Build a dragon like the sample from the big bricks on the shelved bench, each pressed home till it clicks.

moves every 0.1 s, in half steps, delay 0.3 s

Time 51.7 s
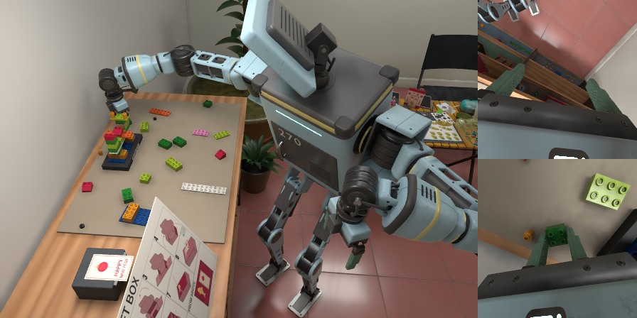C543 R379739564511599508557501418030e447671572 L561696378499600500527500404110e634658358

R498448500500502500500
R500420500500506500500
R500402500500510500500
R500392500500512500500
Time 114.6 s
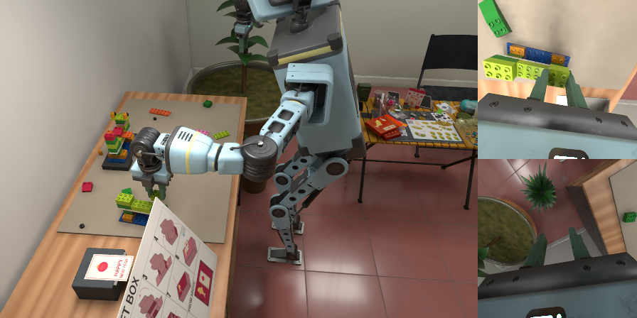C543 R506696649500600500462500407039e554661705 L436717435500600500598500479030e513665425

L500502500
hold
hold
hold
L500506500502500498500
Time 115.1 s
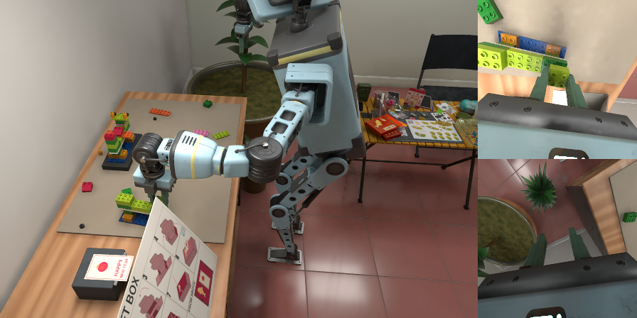C543 R506696649500600500462500407039e554661705 L438719431500600499598500480030e515665424

L500512500502502498500
L500514500
L500512500
L500510500
L500508500
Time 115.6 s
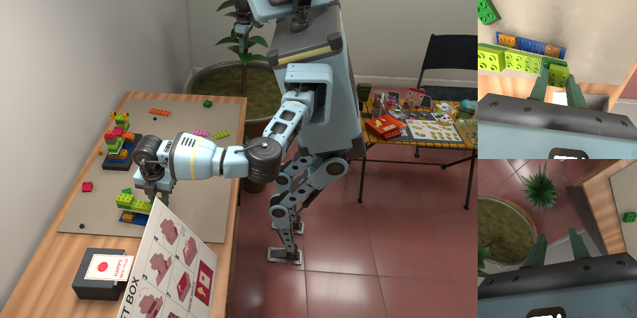C543 R506696649500600500462500407039e554661705 L438720431501600500598499479030e515665424

L500510500
L500514500
L500522500
L500526500
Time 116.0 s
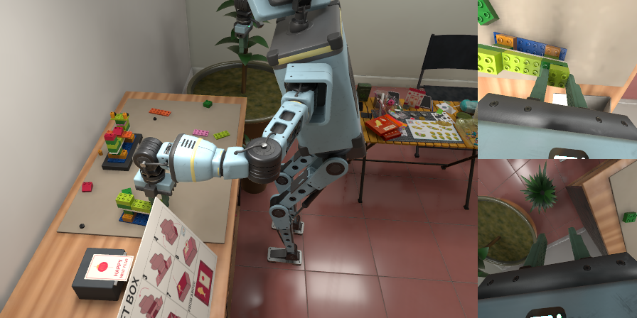C543 R506696649500600500462500407039e554661705 L438722431500600500598500479030e515666424

L500524500
L500522500
L500514500
L500504500
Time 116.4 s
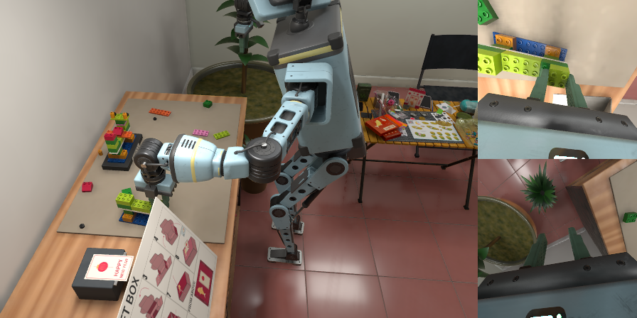C543 R506696649500600500462500407039e554661705 L438723431500600499598500479030e515666424

L500502500
hold
hold
hold
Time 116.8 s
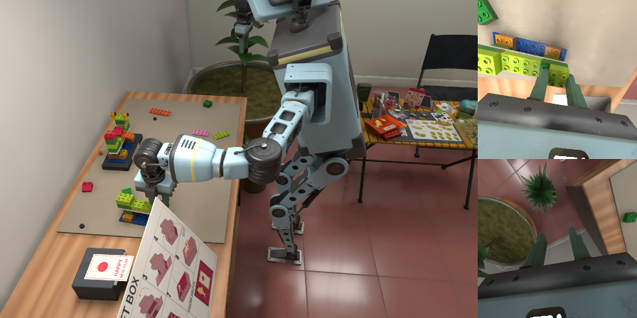C543 R506696649500600500462500407039e554661705 L438723431500600500598500479030e515666424

L500502500500500500510
L500502500500500500509
hold
hold
L500488500
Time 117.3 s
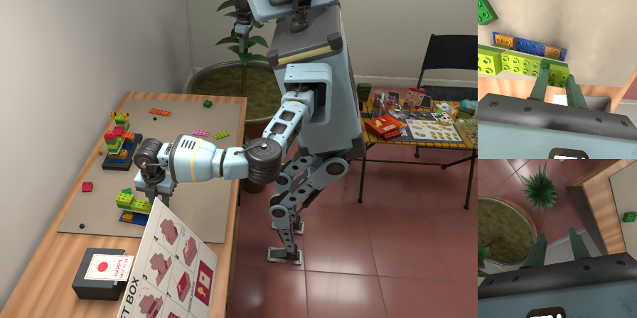C543 R506696649500600500462500407039e554661705 L438723431500600499598500479037e515666424

L500466500
L504448517500508500500
L510442546500522500500
L514456573500532500508e498486500
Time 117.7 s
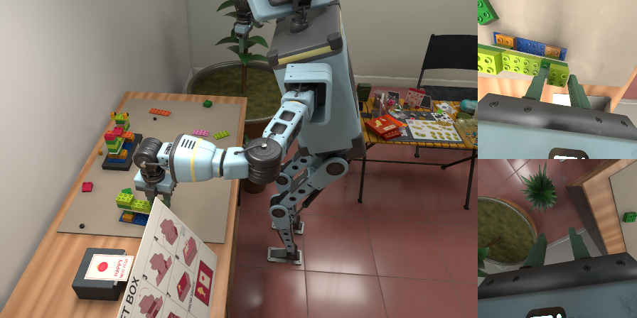C543 R506696649500600500462500407039e554661705 L438721431500600500598500479039e515666424

L518486589500534500500
L519506595500536500500
L521518598500536498500
L519518599500534498500
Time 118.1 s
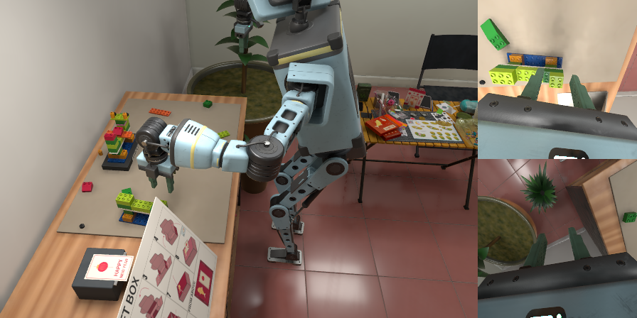C543 R506696649500600500462500407039e554661705 L441711442500600499593500462047e515663424

L519518597500534500500
L521518598502536500500
L521520598502536500500e467500520
L521520598500534500500e458500527
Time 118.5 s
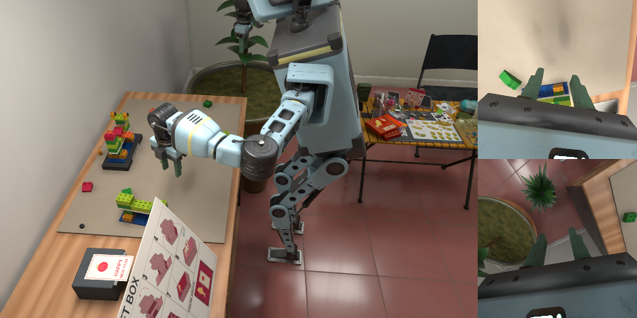C543 R506696649500600500462500407039e554661705 L445714464500600499580499440047e512664426

L519516597500534500500e456502528
L519520597500536498500
L519516597502536500500
L521518598502534500500
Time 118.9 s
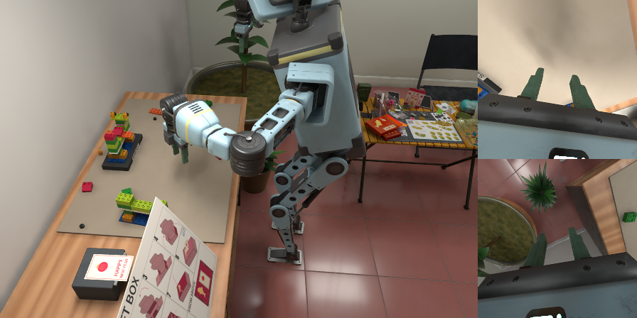C543 R506696649500600500462500407039e554661705 L450719487499600499558499419047e502665431

L521518598500534500500
L519520599500536500500
L519518597502536500500e447506563
L521518598502536500500e448504570
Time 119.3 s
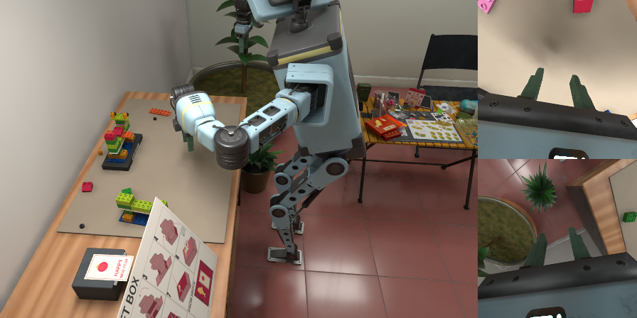C543 R506696649500600500462500407039e554661705 L453722506499600499538500408047e494667438

L521518598500536500500
L520520593500534500500
L518520591500534500500
L514522573502532500500
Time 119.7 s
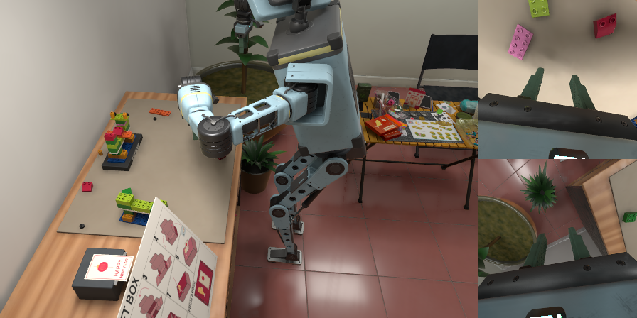C543 R506696649500600500462500407039e554661705 L458726527499600499512500401047e482668452

L510526546502528500500
L505524521500518500500
L503514508500508500500
hold
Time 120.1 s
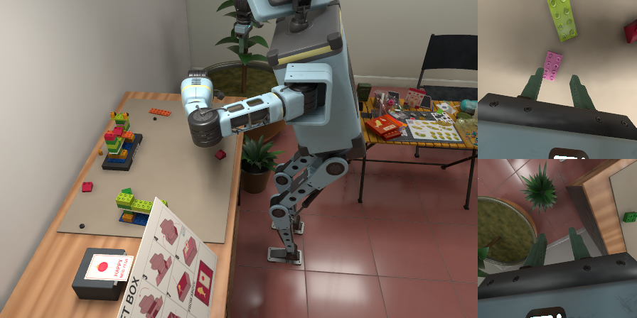C543 R506696649500600500462500407039e554661705 L461731545499600500487500401047e474672468

hold
hold
L498506498
L498516498
L500528498e502508500
